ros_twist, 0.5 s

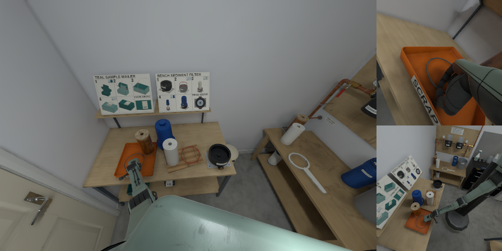R 591 -405 14, 0 0 -100, 73 -69 0, 0, tips 22 47 128, 25 65 131, 8 54 75, -13 52 67. Base. Head -75 46. Camera 52 -78 1020, 19 -67 -72, -96 -27 0

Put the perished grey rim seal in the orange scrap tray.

twist: {linear: {x: -0.002, y: 0.001, z: -0.015}, angular: {x: 0.00, y: 0.00, z: 0.00}}
gripper: {position: 0.000}
thumb: {thumb_x: 0.000, thumb_y: 0.000, thumb_z: 0.000}
index: {index_x: 0.000, index_y: 0.000, index_z: 0.000}
middle: {middle_x: 0.000, middle_y: 0.000, middle_z: 0.000}
ring: {ring_x: 0.000, ring_y: 0.000, ring_z: 0.000}
cmd_vel: {linear: {x: 0.000, y: 0.000}, angular: {z: 0.000}}
head: {pan: 0.00, tilt: 0.00}
